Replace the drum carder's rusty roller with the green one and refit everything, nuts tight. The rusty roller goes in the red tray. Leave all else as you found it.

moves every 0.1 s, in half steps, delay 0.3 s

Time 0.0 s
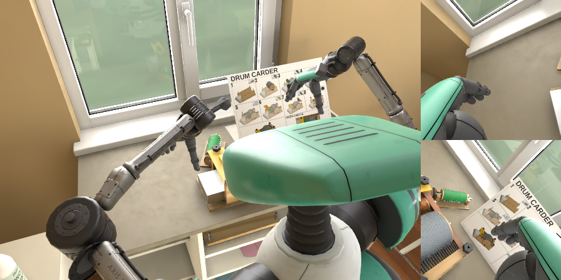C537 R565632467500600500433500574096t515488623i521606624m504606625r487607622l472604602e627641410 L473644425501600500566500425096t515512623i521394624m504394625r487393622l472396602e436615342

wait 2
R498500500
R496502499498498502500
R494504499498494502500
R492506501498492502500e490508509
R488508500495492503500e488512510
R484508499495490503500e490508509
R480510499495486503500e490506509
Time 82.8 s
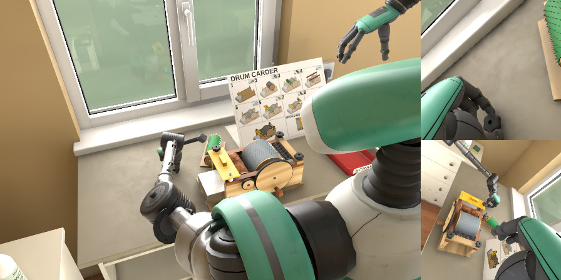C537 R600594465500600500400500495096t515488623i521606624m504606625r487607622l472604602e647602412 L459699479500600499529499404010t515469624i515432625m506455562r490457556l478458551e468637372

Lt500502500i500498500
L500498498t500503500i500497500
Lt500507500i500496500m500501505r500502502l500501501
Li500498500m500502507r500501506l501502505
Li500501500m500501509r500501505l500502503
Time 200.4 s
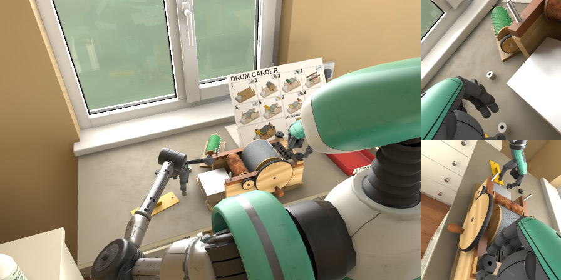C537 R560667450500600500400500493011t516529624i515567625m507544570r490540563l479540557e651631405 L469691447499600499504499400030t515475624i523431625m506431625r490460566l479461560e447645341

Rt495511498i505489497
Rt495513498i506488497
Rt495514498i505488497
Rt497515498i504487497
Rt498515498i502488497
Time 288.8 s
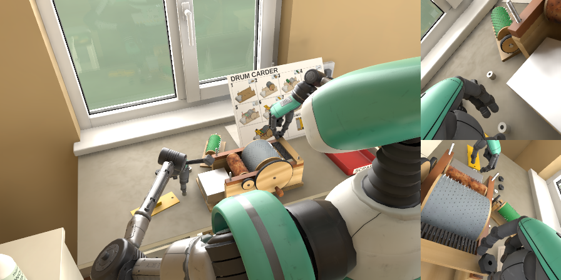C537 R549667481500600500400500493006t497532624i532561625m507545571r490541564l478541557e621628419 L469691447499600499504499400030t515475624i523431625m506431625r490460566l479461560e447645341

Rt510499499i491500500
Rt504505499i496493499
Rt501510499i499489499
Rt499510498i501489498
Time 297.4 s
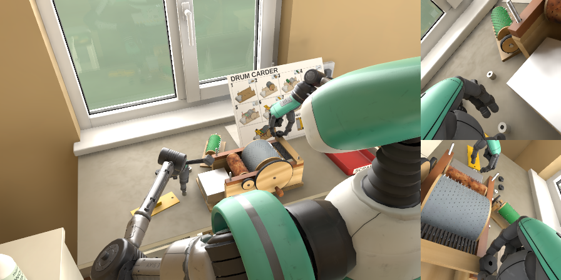C537 R549667481500600500400500493012t514528624i515566625m507545571r490541564l478541557e621628419 L469691447499600499504499400030t515475624i523431625m506431625r490460566l479461560e447645341

Rt498510499i503490498
Rt498510499i503490498
hold
Rt499510498i501491497
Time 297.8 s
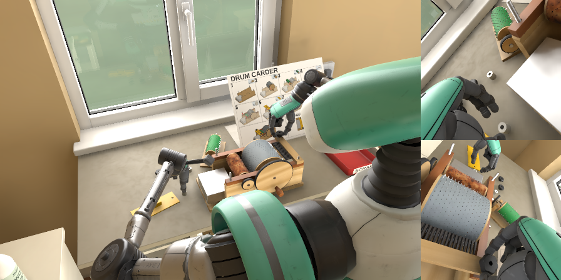C537 R549667481500600500400500493011t510528624i519565626m507545571r490541564l478541557e621628419 L469691447499600499504499400030t515475624i523431625m506431625r490460566l479461560e447645341

Rt499500500i502500500
Rt498497500i502503500
Rt498496500i502504500
Rt500496500i499504500
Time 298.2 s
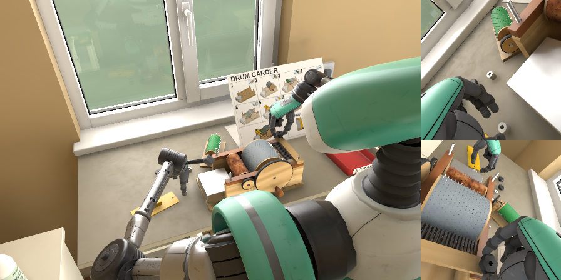C537 R549667481500600500400500493010t506529624i523564626m507545571r490541564l478541557e621628419 L469691447499600499504499400030t515475624i523431625m506431625r490460566l479461560e447645341

Rt505496500i496504500
Rt508497500i492503500
Rt508498500i492502500
Rt505502499i495498499
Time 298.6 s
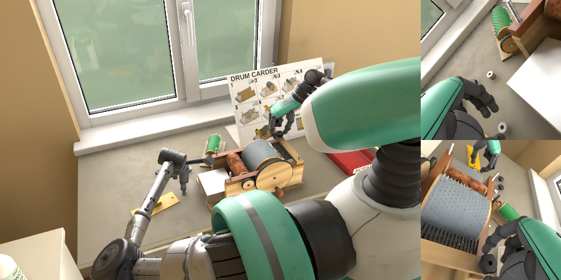C537 R549667481500600500400500493016t505525624i524568626m507545571r490541564l478541557e621628419 L469691447499600499504499400030t515475624i523431625m506431625r490460566l479461560e447645341

Rt503507499i499493499
Rt502511498i501489498
Rt499510499i501489499
hold
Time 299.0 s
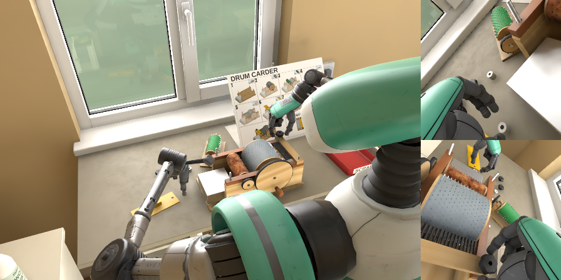C537 R549667481500600500400500493017t514524624i515569625m507545571r490541564l478541557e621628419 L469691447499600499504499400030t515475624i523431625m506431625r490460566l479461560e447645341

Ri501491498
hold
hold
Ri502492498
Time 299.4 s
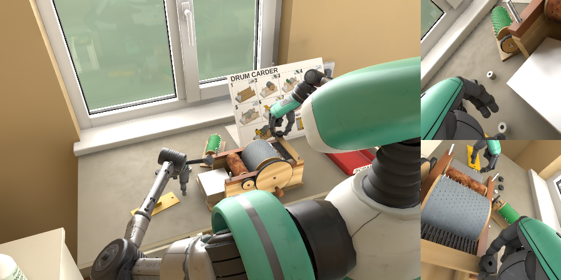C537 R549667481500600500400500492012t513527624i515565626m507545571r490541564l478541557e621628419 L469691447499600499504499400030t515475624i523431625m506431625r490460566l479461560e447645341

Rt499509498
hold
hold
Rt502509498
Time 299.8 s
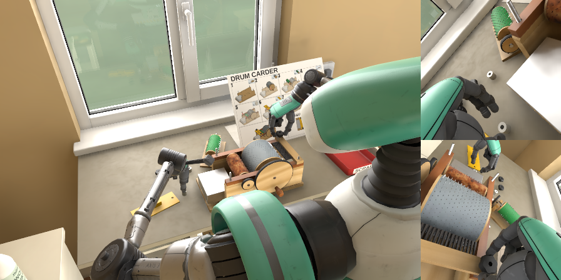C537 R549667481500600500400500493012t513528624i517565626m507545571r490541564l478541557e621628419 L469691447499600499504499400030t515475624i523431625m506431625r490460566l479461560e447645341

Rt501505499i500496499
Rt501498500i501502500
Rt500495500i500505500
hold
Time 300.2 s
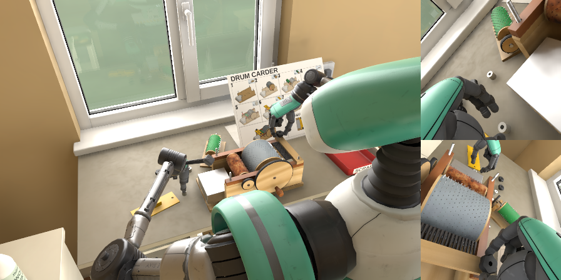C537 R549667481500600500400500493012t512528624i517565626m507545571r490541564l478541557e621628419 L469691447499600499504499400030t515475624i523431625m506431625r490460566l479461560e447645341

Rt501497500i499503500
Rt502499500i498501500
hold
Rt499500500i501500500
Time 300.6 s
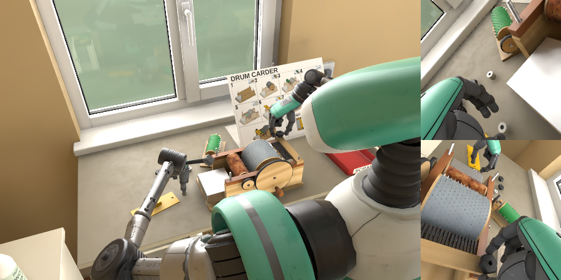C537 R549667481500600500400500493019t513523624i517570626m507545571r490541564l478541557e621628419 L469691447499600499504499400030t515475624i523431625m506431625r490460566l479461560e447645341

Rt501500500i500500499m499499502r500500501l500499501
Ri499500500m499499504r500500502l501499502
Rt502501500l501499502
Rt500505500i499496500
Rt500505500i500494500
Rt500505500i500494500
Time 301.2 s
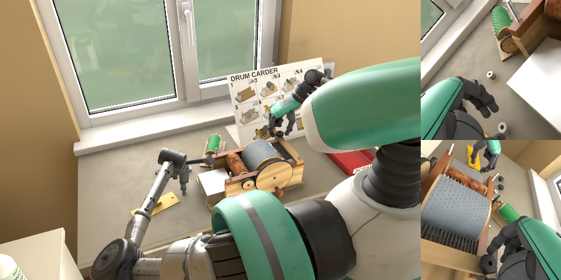C537 R549667481500600500400500493019t515523624i515571626m506544574r490541565l479539559e621628419 L469691447499600499504499400030t515475624i523431625m506431625r490460566l479461560e447645341

Rt500505500i500494500
Rt500504499i500496499m500500499
Rt501508498i501492497m500500497r500500498l500500498
Rt501511496i502488496r500500497
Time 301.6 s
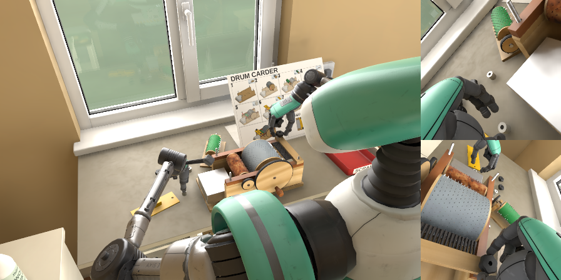C537 R549667481500600500400500493013t515527625i515567626m506544574r490541566l479539560e621628419 L469691447499600499504499400030t515475624i523431625m506431625r490460566l479461560e447645341

Rt501511497m500500497l501500497
Rt501512497m500500497r500500497
Rm500500497r500500497l501501498
Rm500500497l500500498
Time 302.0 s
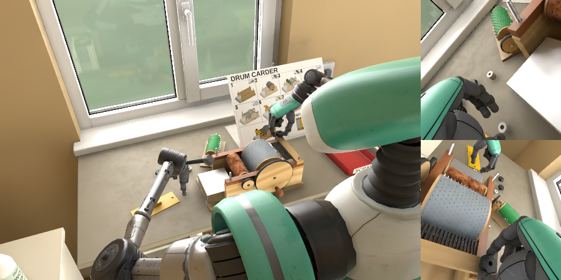C537 R549667481500600500400500493011t515528624i515566625m506544572r490541563l479539558e621628419 L469691447499600499504499400030t515475624i523431625m506431625r490460566l479461560e447645341

Rm500500497r500500497l500500498
hold
R500498500m500500497r500501497l500501498
R500496500
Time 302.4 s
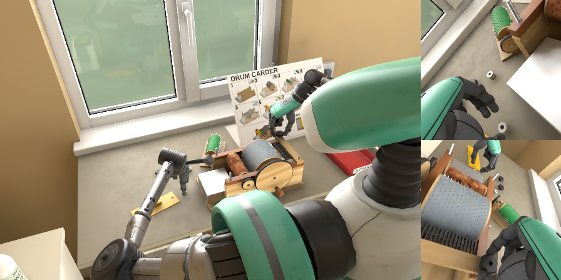C537 R549667481500600500400500493011t515528624i515566625m506544568r490541560l479540555e621628419 L469691447499600499504499400030t515475624i523431625m506431625r490460566l479461560e447645341

R500494500m500500497r500501498l500501498
hold
R500496498
R500496498m500501499r500501499l500501499
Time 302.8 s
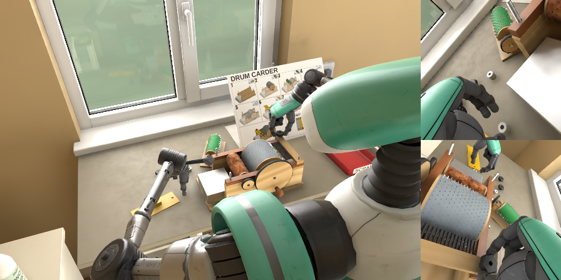C537 R549667481500600500400500493011t515528624i515566625m506544565r490541557l478541553e621628419 L469691447499600499504499400030t515475624i523431625m506431625r490460566l479461560e447645341

R500494500
R500490500
R500488500
R500488500
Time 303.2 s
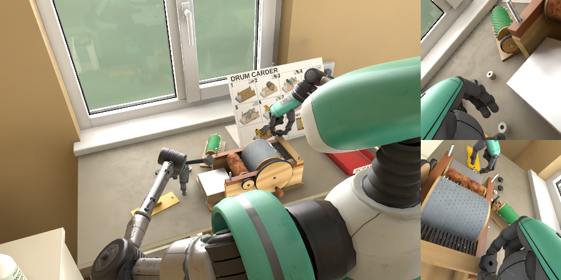C537 R549666481500600500400500493012t515528624i515566625m506545563r490542556l478542551e621628419 L469691447499600499504499400030t515475624i523431625m506431625r490460566l479461560e447645341

hold
hold
R500496498
R502486500500502500500
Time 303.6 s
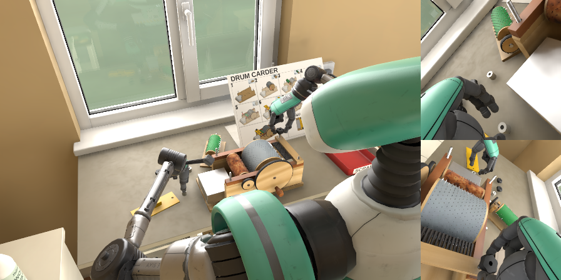C537 R549664481500600500400500493012t515528624i515566625m506545563r490542556l478542551e621627419 L469691447499600499504499400030t515475624i523431625m506431625r490460566l479461560e447645341

R507478506500506500500
R519478515500510500500
R531484524500516500500
R547488534500522500500
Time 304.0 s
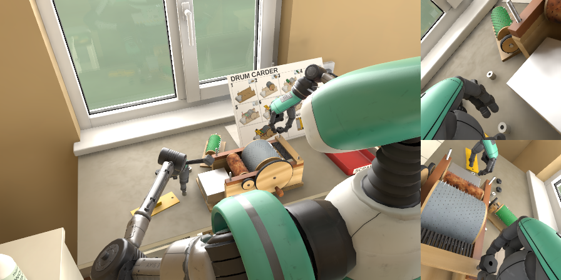C537 R550662482500600500400500494012t515528624i515566625m506545563r490542556l478542551e622626419 L469691447499600499504499400030t515475624i523431625m506431625r490460566l479461560e447645341

R558492543500528500500
R561498545500530500500
R556506542500528500500
R550516539500526498500
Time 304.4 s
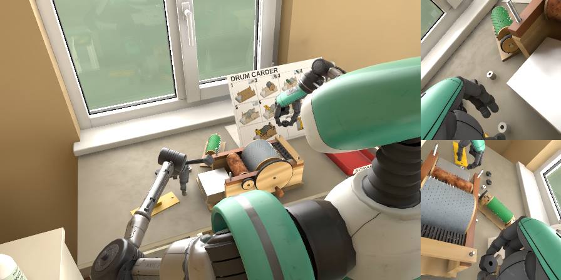C537 R557659488500600500400500508012t515528624i515566625m506545563r490542556l478542551e626624419 L469691447499600499504499400030t515475624i523431625m506431625r490460566l479461560e447645341

R545528533500524498500
R537542527502524500500
R531552524502526499500e516514492
R524564518500528498500e517518490
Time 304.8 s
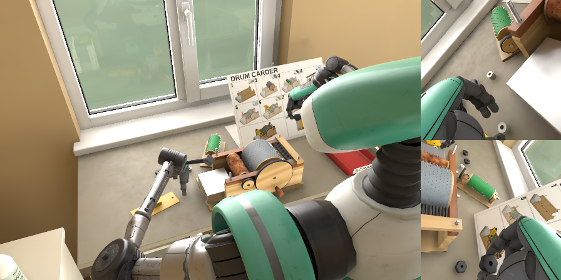C537 R569661497500600499404500528012t515528624i515566625m506545563r490542556l478542551e628624418 L469691447499600499504499400030t515475624i523431625m506431625r490460566l479461560e447645341

R520572513500530500500e513526487
R514580510502530500500
R511578507502530499500
R506572501502528499500
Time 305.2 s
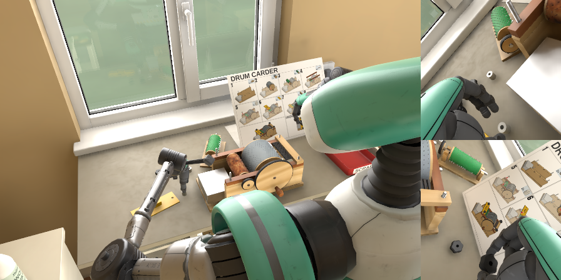C537 R575674502500600499412500547012t515528624i515566625m506545563r490542556l478542551e631629416 L469691447499600499504499400030t515475624i523431625m506431625r490460566l479461560e447645341

R502558500502522499500
R502542500
R500528498500504500500
R498514500
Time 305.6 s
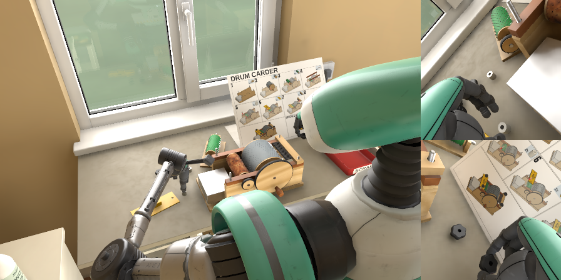C537 R577690503500600499424500565012t515528624i515566625m506545563r490542556l478542551e632635413 L469691447499600499504499400030t515475624i523431625m506431625r490460566l479461560e447645341

hold
hold
R502498499
hold
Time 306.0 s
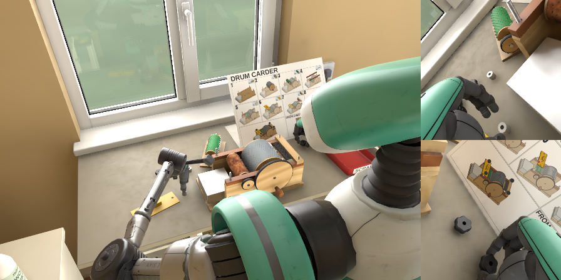C537 R577696503500600499426500568012t515528624i515566625m506545563r490542556l478542551e630636413 L469691447499600499504499400030t515475624i523431625m506431625r490460566l479461560e447645341

hold
hold
R498504500
R500508500
R500510500
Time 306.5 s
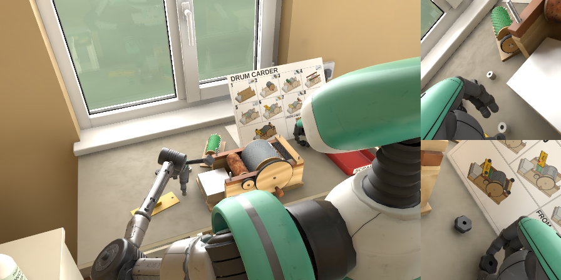C537 R577696503500600499426500568012t515528624i515566625m506545563r490542556l478542551e631636413 L469691447499600499504499400030t515475624i523431625m506431625r490460566l479461560e447645341

R500510500
R500512500
R500510500
R500498498
